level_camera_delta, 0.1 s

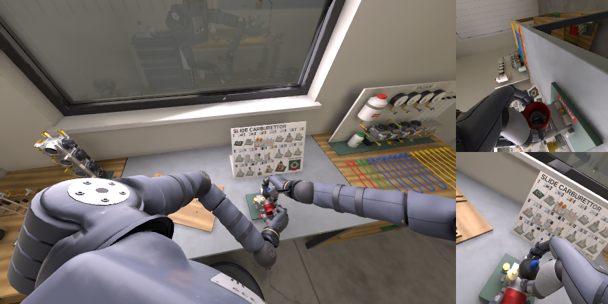R 180 636 325, -21 98 -3, -15 0 99, 40, tips 15 18 124, 24 73 126, 7 73 126, -10 43 56, -22 42 51. L 193 677 264, -15 46 88, -99 1 -17, 42, tips 19 -15 125, 23 -72 126, 6 -72 125, -10 -43 56, -22 -42 50. Base. Head 32 48. Camera 772, 0 74 67, 100 0 0

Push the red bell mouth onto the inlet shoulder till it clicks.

R500500500500500500485t499511498i499495499m500495499r500500500l500500500 L499502495500500501485t502488499i500509499m500505499r500500500l500500501 B500500500
